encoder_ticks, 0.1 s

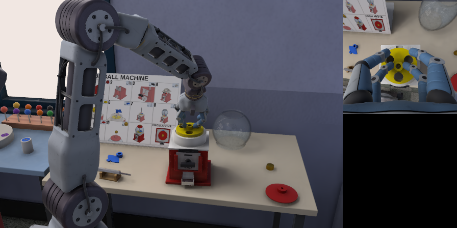R joints 37 6 118 37 41 22, 777 -226 213, 50 11 -86, 12 -99 -6, 39, tips 18 -28 147, 18 28 147, -18 13 147, -18 -21 149. Torso joints 271. Base. Camera -308 -373 728, 89 18 -41, 19 -98 -1
2471,2122,3389,2465,2514,2295,39,18,-28,147,18,28,147,-18,13,147,-18,-21,149,271,0,0,2048

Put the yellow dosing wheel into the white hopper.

2471,2135,3407,2482,2491,2271,40,18,-28,147,18,28,147,-18,-2,141,-18,-8,145,271,0,0,2048
